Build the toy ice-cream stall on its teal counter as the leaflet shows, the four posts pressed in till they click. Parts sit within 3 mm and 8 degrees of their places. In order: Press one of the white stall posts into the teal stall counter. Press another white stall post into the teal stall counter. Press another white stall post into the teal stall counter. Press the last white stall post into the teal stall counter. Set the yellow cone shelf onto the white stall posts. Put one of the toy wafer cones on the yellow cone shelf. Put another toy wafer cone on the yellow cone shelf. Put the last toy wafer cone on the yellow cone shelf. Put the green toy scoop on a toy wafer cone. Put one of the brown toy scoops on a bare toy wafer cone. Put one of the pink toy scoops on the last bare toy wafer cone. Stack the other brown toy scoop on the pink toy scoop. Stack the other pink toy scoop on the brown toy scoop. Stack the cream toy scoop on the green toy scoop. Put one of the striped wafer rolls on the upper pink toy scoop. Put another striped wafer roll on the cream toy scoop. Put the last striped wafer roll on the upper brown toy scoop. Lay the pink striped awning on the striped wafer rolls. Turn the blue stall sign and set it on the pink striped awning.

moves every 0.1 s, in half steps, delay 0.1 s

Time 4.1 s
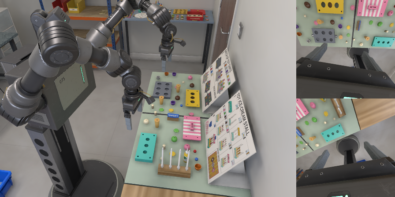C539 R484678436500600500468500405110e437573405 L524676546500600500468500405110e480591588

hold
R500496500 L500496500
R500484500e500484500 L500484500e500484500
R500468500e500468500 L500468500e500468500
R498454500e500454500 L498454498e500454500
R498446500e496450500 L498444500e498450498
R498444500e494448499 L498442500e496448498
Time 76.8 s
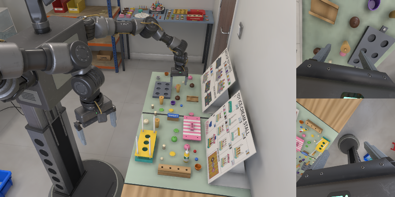C539 R458650389500600500427500432110e413558351 L549741590500600500400500498081e498635587

hold
hold
hold
hold
hold
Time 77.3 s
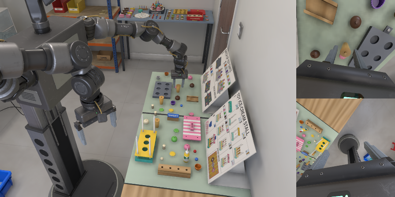C539 R458650389500600500427500432110e413558351 L549745590500600500400500498048e498639585

hold
L500500500500500498460
L500500500500500498460
L500498500500500500460
hold
L500500500500500500466
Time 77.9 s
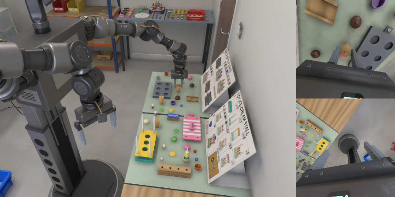C539 R458650389500600500427500432110e413558351 L549745590500600500400500498034e498638585

hold
hold
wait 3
L498488498
L498468496
L494450485
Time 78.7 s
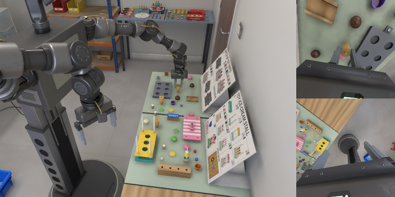C539 R458650389500600500427500432110e413558351 L549745590500600500400500498030e498638586

L484444466e496446530
L475446439500502502500
L468450416500504502500
L461454403500504500500
L460456397500504500500
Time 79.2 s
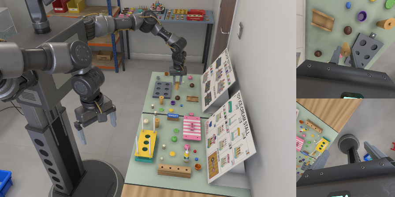C539 R457650389500600500427500432110e413558351 L545732580500600500400500499030e496626592

L460458397500504502500
L460458397500504502500
L460458397e517476476
L458458394500504500500
L460458395
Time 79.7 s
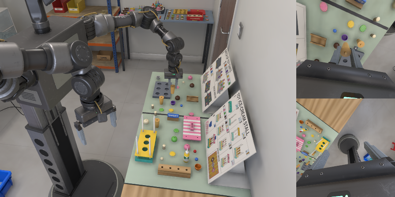C539 R458650389500600500427500432110e413558351 L535722555501600500400501502030e497621591

L458460394500504502500
L460458397498504502500
Re498500500 L458460396e529478441
L460458397500504500500
L460458399
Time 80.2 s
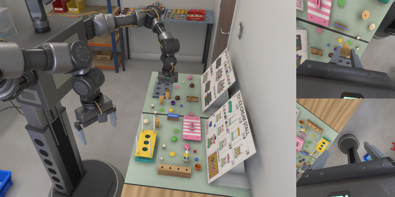C539 R458650389500600500427500432110e413557351 L525711529501600500400501505030e504616580

L458458394500504502500e528470415
L458458394500504502500e527456411
L460458397e521456404
L460456397500504500500e516452401
L458464396500504500500e510456398
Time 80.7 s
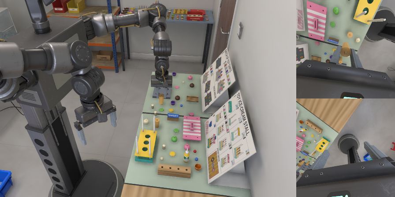C539 R458650389500600500427500432110e413557351 L515701504500600500400500508030e510607559

L458468394498504500500e504460398
L456480392498504502500
L457494390500504500500
L458514392500504500500
L460534399500504500500
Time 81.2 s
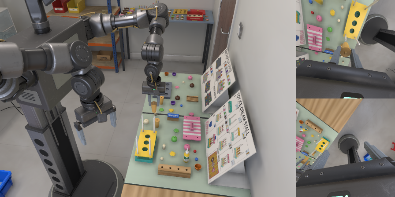C539 R457650389500600500427500432110e413558351 L504695478500600500401500511030e511601533

L461550403498504500500
L463558405498504500500e479544401
L467564420
L477568441
L486582466
